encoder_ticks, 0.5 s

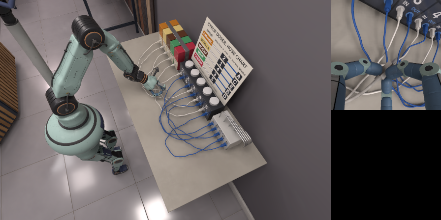R joints -10 31 128 50 -34 57, 529 -9 93, 65 -31 -70, -27 -95 17, 10, tips 0 -15 133, 7 4 129, -13 9 133. Torso joints 316. Base. Camera 259 -666 1086, 20 45 -87, 92 -40 -1
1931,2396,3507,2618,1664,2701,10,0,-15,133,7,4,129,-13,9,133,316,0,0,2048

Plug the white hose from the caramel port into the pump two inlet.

2056,2425,3488,2004,1661,3090,0,0,-8,129,6,3,128,-5,1,126,316,0,0,2048
